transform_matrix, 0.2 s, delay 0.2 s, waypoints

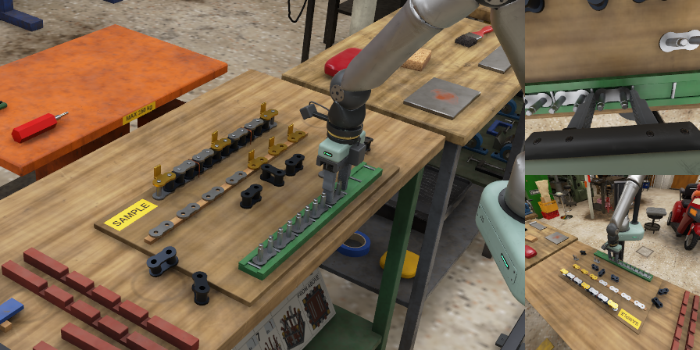R 426 -98 47, 0 0 -100, -60 -80 0, 51. Camera 727 1237 887, -10 -85 -52, -99 7 8
matrix: 0.797 -0.604 0.001 0.426 -0.604 -0.797 0.002 -0.098 0.000 -0.002 -1.000 0.047; gripper: 0.051

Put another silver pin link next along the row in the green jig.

matrix: 0.791 -0.612 -0.004 0.426 -0.612 -0.791 0.003 -0.100 -0.005 0.000 -1.000 0.092
